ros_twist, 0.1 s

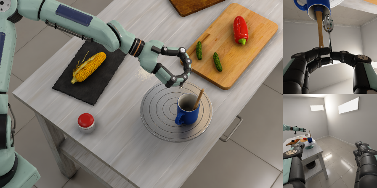R 467 -70 1232, 49 86 -12, 84 -51 -20, 152, tips 0 -92 177, 15 90 178, -15 90 178. L 448 763 1191, 86 33 -38, -34 94 4, 0, tips 0 13 158, 15 -7 160, -15 -8 159. Camera 917 -7 2462, -36 41 -84, 78 62 -3

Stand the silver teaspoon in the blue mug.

right_twist: {linear: {x: 0.000, y: 0.000, z: 0.000}, angular: {x: 0.00, y: 0.00, z: 0.00}}
right_gripper: {position: 0.152}
right_thumb: {thumb_x: 0.000, thumb_y: 0.000, thumb_z: 0.000}
right_index: {index_x: 0.000, index_y: 0.000, index_z: 0.000}
right_middle: {middle_x: 0.000, middle_y: 0.000, middle_z: 0.000}
left_twist: {linear: {x: 0.043, y: -0.026, z: -0.014}, angular: {x: 0.11, y: -0.11, z: -0.02}}
left_gripper: {position: 0.000}
left_thumb: {thumb_x: 0.000, thumb_y: 0.000, thumb_z: 0.000}
left_index: {index_x: 0.000, index_y: 0.000, index_z: 0.000}
left_middle: {middle_x: 0.000, middle_y: 0.000, middle_z: 0.000}
